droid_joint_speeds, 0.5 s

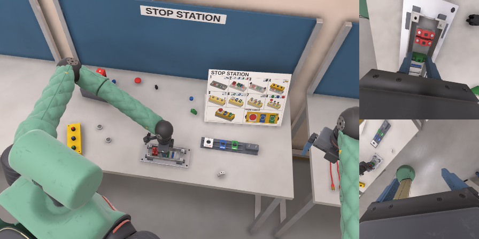R joints 128 75 -97 107 -71 116 -145, 604 -533 650, 0 0 -100, 0 -100 0, 110. L joints 75 38 -105 118 -113 74 23, 590 68 44, 0 0 -100, 88 47 0, 35. Torso joints 840. Base. Camera 1 -429 1525, 45 31 -84, 59 -80 2

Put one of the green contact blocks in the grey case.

[0.00, 0.00, 0.00, 0.00, 0.00, 0.00, 0.00, 0.00, -0.01, -0.01, 0.00, -0.01, -0.01, 0.00, 0.00, 0.78, 0.000, 0.000, 0.000, 0.000]
